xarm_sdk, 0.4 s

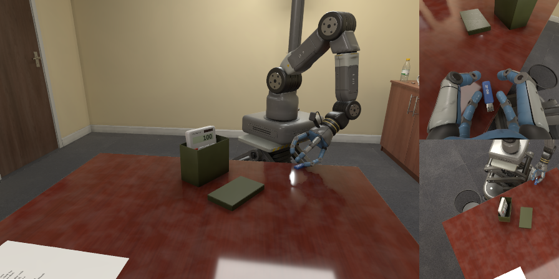R 264 -180 36, -14 -79 -60, -63 54 -56, 43, tips 0 -28 123, 28 0 123, 0 28 123, -28 0 123. Camera 789 -906 390, -78 54 -32, 58 82 -1
arm.set_servo_cartesian([263.6, -180.2, 36.4, -136.7, -34.7, -158.8])
arm.set_gripper_position(288)
arm.move_thumb(0.0, -28.0, 123.1)
arm.move_index(27.8, 0.0, 122.9)
arm.move_middle(0.0, 28.2, 123.4)
arm.move_ring(-27.9, 0.0, 123.5)

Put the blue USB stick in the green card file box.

arm.set_servo_cartesian([263.9, -180.6, 26.3, -136.7, -34.7, -158.7])
arm.set_gripper_position(290)
arm.move_thumb(0.0, -27.7, 123.2)
arm.move_index(28.0, 0.0, 123.7)
arm.move_middle(0.0, 27.8, 123.6)
arm.move_ring(-27.8, 0.0, 123.6)
